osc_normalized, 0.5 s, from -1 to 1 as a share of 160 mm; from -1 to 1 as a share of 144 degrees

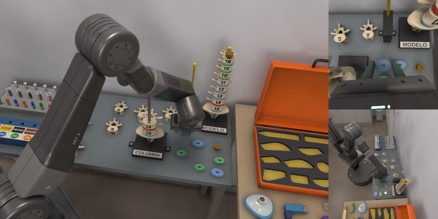R 637 5 74, 29 31 -91, 73 -68 0, 47. Base. Camera 110 -445 903, 47 50 -72, 75 -66 3

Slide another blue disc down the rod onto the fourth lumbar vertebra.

[-0.060, 0.011, 0.750, 0.008, 0.007, -0.016, 0.21, 0.000, 0.000, 0.000]
